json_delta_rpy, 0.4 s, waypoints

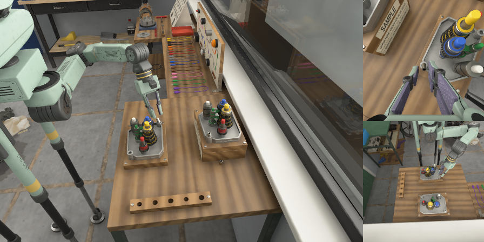R 592 50 98, 18 -35 -92, -92 -38 -3, 23. Base. Camera 602 -745 708, 9 76 -65, 99 -15 -3

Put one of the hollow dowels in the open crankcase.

{"arm": {"position": {"x": -7.3, "y": 8.4, "z": -9.8}, "rotation": {"roll": -17.5, "pitch": -5.3, "yaw": 7.8}}}
